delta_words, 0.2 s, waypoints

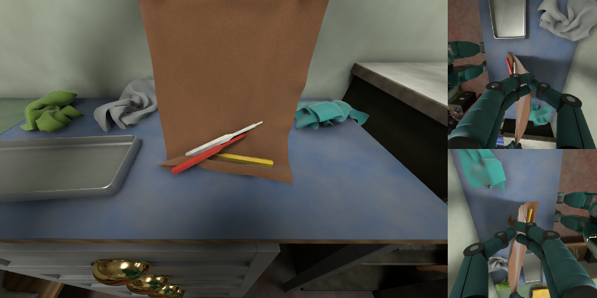R 103 -29 249, 0 100 -5, 0 -5 -100, 0, tips 0 -20 144, 12 -5 144, -12 -5 144. L -99 -28 268, 0 100 -6, 0 6 100, 0, tips 0 18 143, 12 8 142, -12 7 143. Base. Head 0 43. Camera 1049, 0 68 73, 100 0 0

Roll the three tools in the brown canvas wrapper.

R down 5 away 6 tipaway 1t500516494i500490493m500489493 L down 5 away 5 tipaway 1t500489495i500507496m500508495
